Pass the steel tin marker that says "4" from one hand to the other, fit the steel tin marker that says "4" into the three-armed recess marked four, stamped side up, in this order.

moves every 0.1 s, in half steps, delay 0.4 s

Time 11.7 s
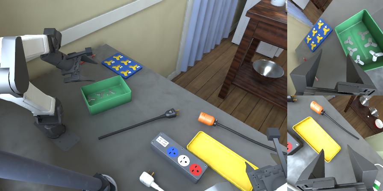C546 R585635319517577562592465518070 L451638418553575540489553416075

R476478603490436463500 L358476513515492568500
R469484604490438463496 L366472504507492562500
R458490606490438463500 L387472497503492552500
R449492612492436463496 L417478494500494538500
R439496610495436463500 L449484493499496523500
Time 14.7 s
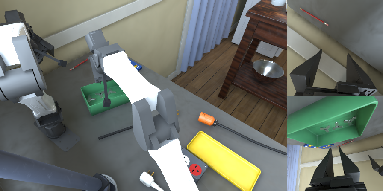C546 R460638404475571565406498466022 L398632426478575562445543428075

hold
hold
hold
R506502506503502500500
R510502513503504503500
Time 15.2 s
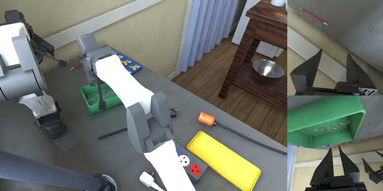C546 R455640403473571565408500462022 L398632426478575562445543428075

R510520513504504504500
R509534516504506504500
R512554513503506503500
R511552514504506504500
R510556510503504503500
R508550506500504500500
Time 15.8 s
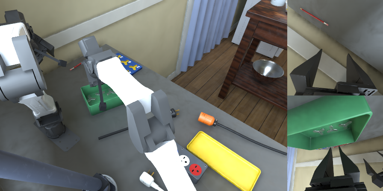C546 R456643405473569567407499463022 L398632426478575562445543428075

R507534504500504500500
R506532503497502500500
R509536495
R507536490493500496500
R509534492
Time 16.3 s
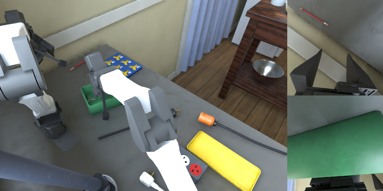C546 R457657406474570567406499465022 L398632426478575562445543428075

hold
hold
hold
R499510496499500499500
R492498494500498500500
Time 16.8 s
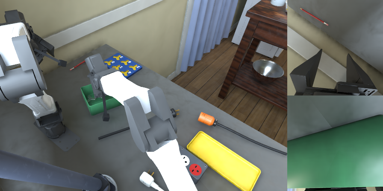C546 R457658406474569567406498465022 L398632426478575562445543428075

R490496495
R486498491
R482500490
R483508491
R487516493499498501500
R496522493497498500500
R499524490496500498500
R500526486493500496500
hold
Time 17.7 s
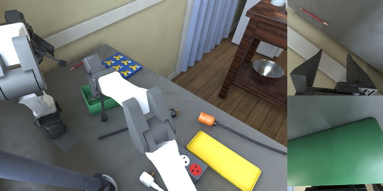C546 R454658405473569567406498465022 L398632426478575562445543428075

hold
R504510496496500498500
R507496504500502500500
R507488504
R513480507501500501500
R517480509501500501500
R520484506
R517486506
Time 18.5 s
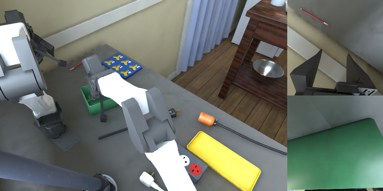C546 R455658405473568568406498465022 L398632426478575562445543428075

R514488506
R511498506501500499500
R511510500499500499500
R511518497497502497500
R513524493494502497500
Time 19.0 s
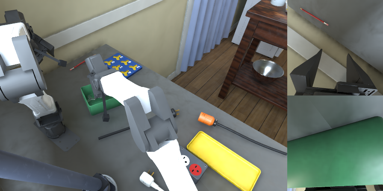C546 R457658406473569567406497465022 L398632426478575562445543428075

R514524492493500496500
hold
hold
hold
R509526489493500496494
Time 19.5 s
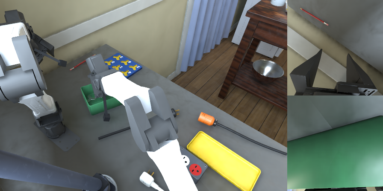C546 R457659407473569568406498465022 L398632426478575562445543428075

hold
hold
R510524490493500496494
hold
R509526489493500496497
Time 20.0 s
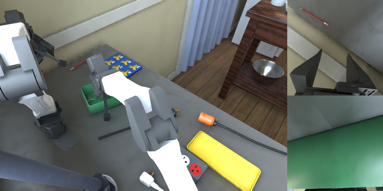C546 R458659407473568568406498465016 L398632426478575562445543428075

hold
R510526488493500496497
R506500489494500497497
R497454491500500500497
R495420491501500501497
R492402491506500503497
R490406493507500504497
R489426497507500504497
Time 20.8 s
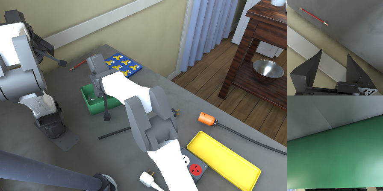C546 R457658407473568568406498465011 L398632426478575562445543428075

R490448501507500504497
R493462501507500504504
hold
hold
R517480506501498504500 L513496505503510503500
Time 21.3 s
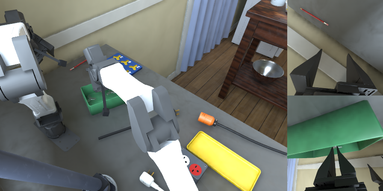C546 R457648404474570566406498465011 L398632426478575562445543428075

R541476511501496507500 L535500511504524504494
R567468516500490511500 L560502517507542507500
R596458519501488516500 L583506521508558509494
R615448520504486518500 L597506518511568512494
R623444510507486519500 L601504514514570512494
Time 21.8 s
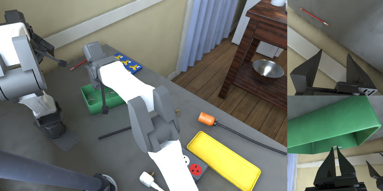C546 R458646405473569567407498464011 L398632427479575562443542430075

R620442496509484521500 L606502507517572512495
R615448485511482520500 L606500501518574513494
R598462476511484517500 L606500493519574512500
R577480477511488514500 L605500489521572510494
R551494482508492509500 L605500480522572509500
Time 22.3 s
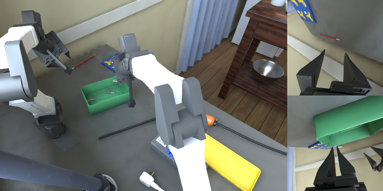C546 R481640408458566563411487456011 L418633431505570571415541466059

R527500488507494504500 L604498473525572509494
R511496495 L601498464527572508500
L597496457527572505495
L595496449530572502500
L592496440531572501495
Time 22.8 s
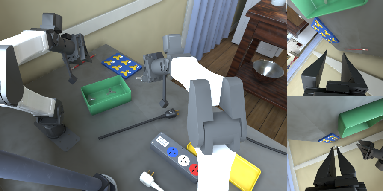C546 R502635404444556561419478446011 L443633429541561567409532526047

L590496432531570498500
L582496430530568497495
L577502430527564496500
L570508437523556498500
L559516455514538498500
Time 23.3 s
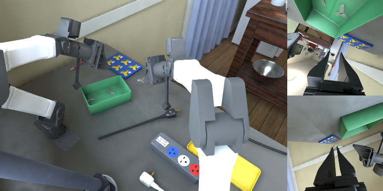C546 R504637404443556561420478445011 L466632419573551545440516579031

L547518474507522499500
L534518487503512500500
L521514493
L511510497
hold
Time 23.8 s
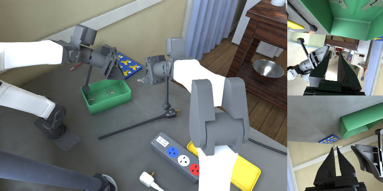C546 R504637404443556561420478445011 L483632405589543518481499598026

hold
hold
hold
hold
hold
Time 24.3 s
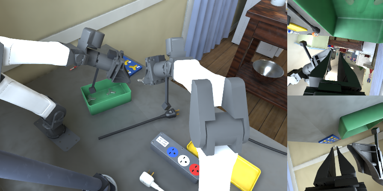C546 R504637404443556561420478445011 L489634403590542512488497599026

L507502502501500504500
L514498503504502510500
L525492506505502517500
L535488508508502520500
L538492508507502519500
L531500506505502514500
L525506506
L521506505
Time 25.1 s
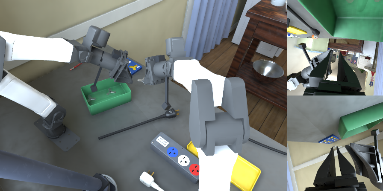C546 R504637404443556561420478445011 L493634403587549512489495599026

L517506503
L514502503
hold
L507496504
hold
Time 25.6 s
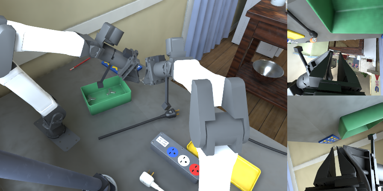C546 R504637404443556561420478445011 L499635404582555512491492599026

hold
hold
hold
hold
L504494504
L504492504503500497500
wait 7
L503496503501500499497
L501496501501500499496
hold
L501496501501500499497
hold
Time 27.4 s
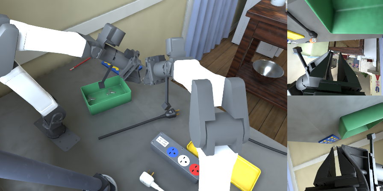C546 R504637404443556561420478445011 L500635404583555512491491599025

L503496500501500499497
hold
L501498501501500499497
hold
L501498501501500499497
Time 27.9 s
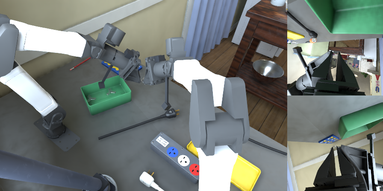C546 R504637404443556561420478445011 L500635404583555512491491599016

hold
hold
hold
R500484500506498503515
hold
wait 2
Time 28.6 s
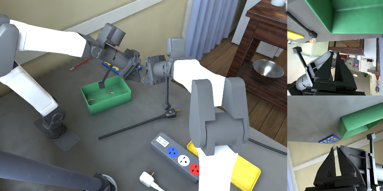C546 R504637404443556561420478445011 L500635404583555512491491599012

R506482494503500500500
R515476486
R530472474500504497500 L498500507499494501500
R548470463497512491500 L497502517491486505500
R559476455492524483500 L495506530480474511500
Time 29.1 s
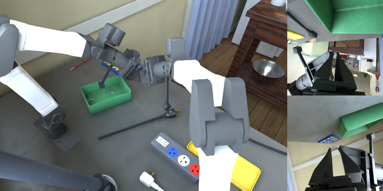C546 R504637404443555561420478444026 L500635404583555512491491599012

R568484449487534474500 L492506544470458515500
R572492445484542468500 L489508552464446517500
R581496443485548464500 L484508556461440520500
R574498447488544467500 L483510558461436520500
R552494456491532476500 L480510557463434522500
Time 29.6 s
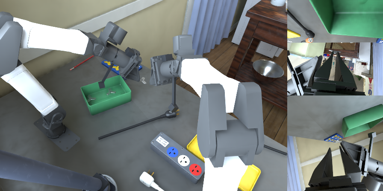C546 R513632397454561564413483454026 L499637408578560516480499598012

R529494470495518486500 L477512555464432520500
R513494482 L476512556467430520500
L472514554471430519500
L470514556475428521500
L467514556478428521500
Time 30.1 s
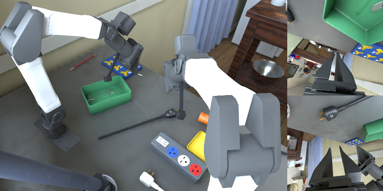C546 R529632387492574566401503485026 L495639420555579529433520572012

L466514557480428522500
L462516556484428521500
L463520551487432521500
L466528540491446517500
L477540528495464513500
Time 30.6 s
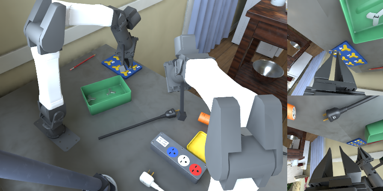C546 R530632386494575566401504487026 L488642433522592533403517517012

L484542515497478508500
L490534507
L493526504
hold
hold
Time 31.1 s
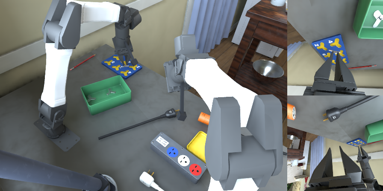C546 R530632386494575566401504487026 L481648443496596529404504473012

L494510500
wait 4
L499504496497500500500
L500502492496500498500
L499508493
L497516497
L497520500499500501500
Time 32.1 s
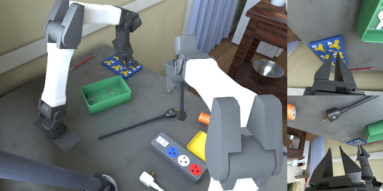C546 R530632386494575566401504487026 L481651443495596529405504471012

L499522501
L499524501
L499526496
L499522493497498500500
L500518492497498497500
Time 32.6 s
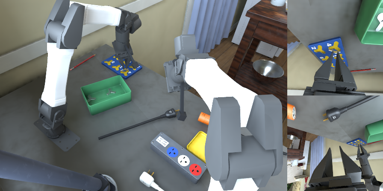C546 R530632386494575566401504487026 L481652442496596528404504471012

L500516492499498496500
L500516492499498496496
L500514494500498497509
L500514494500498497500
L499512496
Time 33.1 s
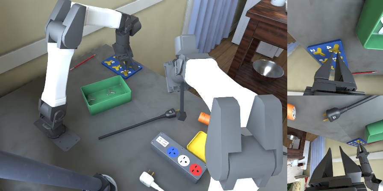C546 R530632386494575566401504487026 L481655442497596527405505471012

L499508496
hold
hold
hold
L499504499500500500490
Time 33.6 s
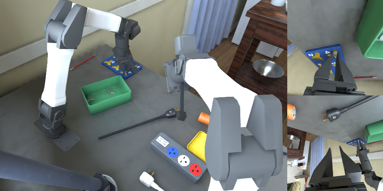C546 R530632386494575566401504487026 L482659440499597526405507470012

L499502499500500500510
L500502497500500500506
L500500497
L502482496
L503456494500500500515
L506416492
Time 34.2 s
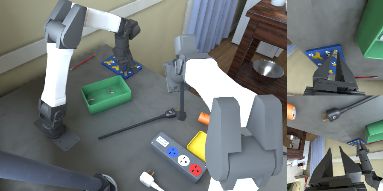C546 R530632386494575566401504487026 L482659440499596527405507470022

L507384490506500497522
L507384490
L505406490
L502444493
L499472496
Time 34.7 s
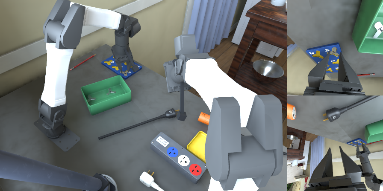C546 R530632386494575566401504487026 L482655439498597525405505470029

hold
hold
hold
hold
hold
